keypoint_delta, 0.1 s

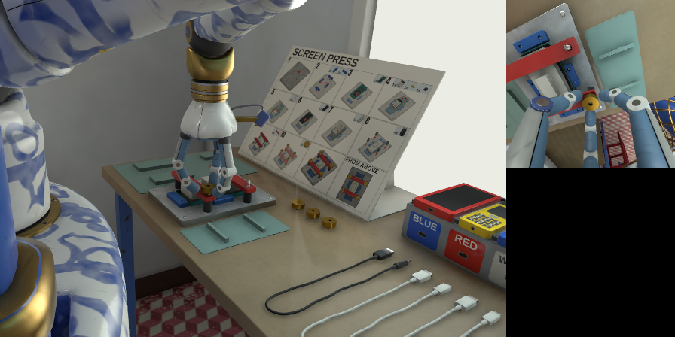R -58 298 713, 1 100 1, -28 2 -96, 30, tips 0 -23 147, 20 11 147, -20 11 146. Base. Camera 359, 2 35 94, 100 -6 0

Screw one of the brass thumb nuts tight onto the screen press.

R500500499493499499509500505i499499500m500500500
